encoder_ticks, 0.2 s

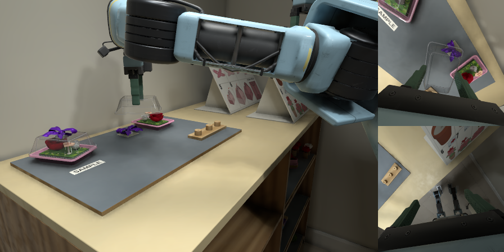R joints 158 14 -85 93 -54 100 -96, 401 -8 297, 0 0 -100, 0 -100 0, 110. L joints -36 114 76 79 -82 98 -100, 537 504 131, 0 -1 -100, 92 -38 1, 69. Torso joints 326. Base. Camera -196 683 259, 87 -41 -28, -43 -90 -1
3851,2206,1075,3104,1434,3188,952,110,1641,3350,2918,2943,1114,3159,914,69,326,0,0,2048

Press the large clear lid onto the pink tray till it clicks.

3852,2206,1076,3103,1435,3189,951,110,1622,3427,2910,2873,1132,3130,721,69,325,0,0,2048
